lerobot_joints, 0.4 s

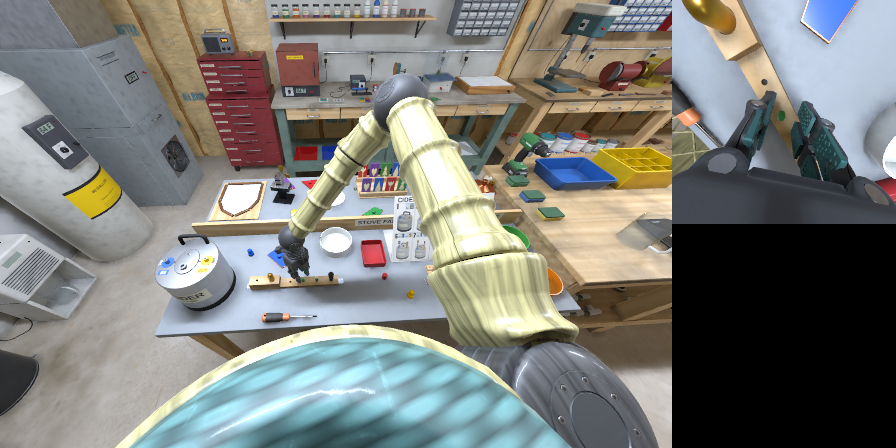R joints 106 15 35 112 -94 -37 60, 602 -46 67, 0 1 -100, 51 -86 0, 32. Torso joints 825. Base. Head -20 48. Camera 124 -27 871, 63 -23 -74, -34 -94 0
{"j1.pos": 105.8, "j2.pos": 15.1, "j3.pos": 34.7, "j4.pos": 111.8, "j5.pos": -93.7, "j6.pos": -37.0, "j7.pos": 59.9, "grip.pos": 29, "t1.pos": 824.6, "forward.pos": 0.0, "left.pos": 0.0, "turn_left.pos": 0.0, "pan.pos": -20.0, "tilt.pos": 48.0}

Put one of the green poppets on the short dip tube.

{"j1.pos": 103.1, "j2.pos": 14.2, "j3.pos": 34.1, "j4.pos": 109.8, "j5.pos": -96.4, "j6.pos": -36.4, "j7.pos": 61.7, "grip.pos": 9, "t1.pos": 823.7, "forward.pos": 0.0, "left.pos": 0.0, "turn_left.pos": 0.0, "pan.pos": -19.8, "tilt.pos": 48.0}
